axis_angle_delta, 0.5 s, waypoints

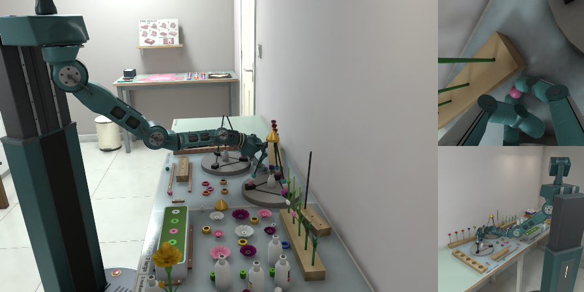R 584 471 20, 46 35 -82, -65 -50 -57, 25, tips 0 29 107, 14 8 153, -14 8 153. Base. Camera 951 -783 620, -39 85 -36, 91 41 -3

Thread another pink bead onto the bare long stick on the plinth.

position: 0.0 0.0 0.3; gripper: 2.3; thumb: 0.0 0.0 -0.1; index: -0.1 -0.1 -0.2; middle: 0.2 -0.1 -0.1
base: 0.0 0.0 0.0
